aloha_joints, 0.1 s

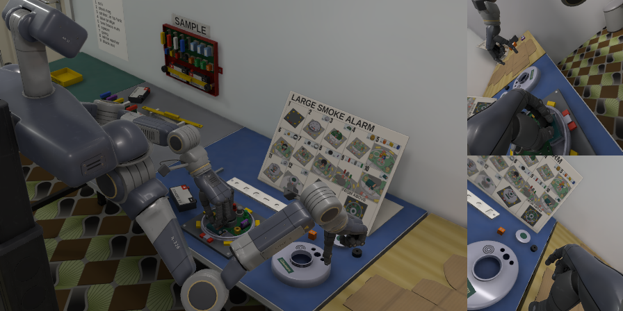R joints 86 53 -48 85 59 -85 -24, 427 -537 112, 0 0 -100, 100 -1 0, 48, tips 15 3 125, 15 90 126, 6 43 74, -10 40 66, -21 39 60. L joints 1 64 -83 85 71 -54 -11, 364 -188 47, 0 -6 -100, 0 100 -6, 4, tips 15 -36 124, 23 -55 124, 6 -55 124, -10 -40 66, -21 -39 59. Torso joints 551. Base. Camera -545 -1124 1070, 61 59 -53, 69 -73 -1
[0.024, 1.118, -1.450, 1.476, 1.237, -0.941, -0.195, 0.05, 0.015, -0.036, 0.124, 0.023, -0.055, 0.124, 0.006, -0.055, 0.124, -0.010, -0.040, 0.066, -0.021, -0.039, 0.059, 1.504, 0.931, -0.844, 1.489, 1.038, -1.490, -0.420, 0.50, 0.015, 0.003, 0.125, 0.015, 0.090, 0.126, 0.006, 0.043, 0.074, -0.010, 0.040, 0.066, -0.021, 0.039, 0.060, 0.551, 0.000, 0.000, 0.000]

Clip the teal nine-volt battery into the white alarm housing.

[0.016, 1.098, -1.466, 1.447, 1.226, -0.928, -0.212, 0.05, 0.015, -0.036, 0.124, 0.023, -0.057, 0.125, 0.007, -0.057, 0.125, -0.010, -0.040, 0.066, -0.020, -0.039, 0.060, 1.500, 0.935, -0.843, 1.481, 1.039, -1.489, -0.420, 0.50, 0.015, 0.003, 0.124, 0.015, 0.090, 0.125, 0.006, 0.043, 0.074, -0.010, 0.041, 0.066, -0.021, 0.039, 0.060, 0.550, 0.000, 0.000, 0.000]
